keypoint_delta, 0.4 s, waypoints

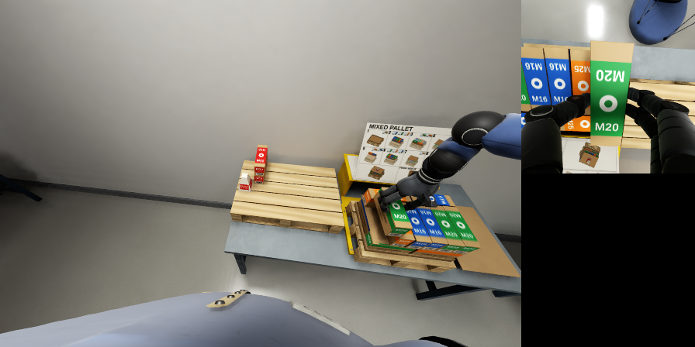R 522 632 361, 1 100 0, -99 1 13, 52, tips 0 -37 176, 15 37 178, -15 37 178. Base. Camera 994, 0 76 64, 100 1 0

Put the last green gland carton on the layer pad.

R463541505530485497561506494t500517495i500487497m500485497 B500500501
